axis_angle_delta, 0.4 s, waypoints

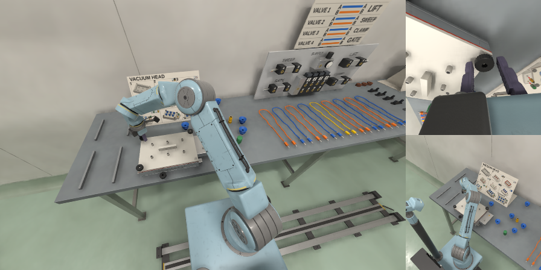R 526 371 81, 0 0 -100, 79 62 0, 39. Base. Camera 17 168 624, 65 -14 -75, -21 -98 0

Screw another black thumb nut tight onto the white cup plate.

position: 1.0 -0.4 0.1; rotation: 0.01 0.00 1.00 35.8
base: 0.0 0.0 0.0
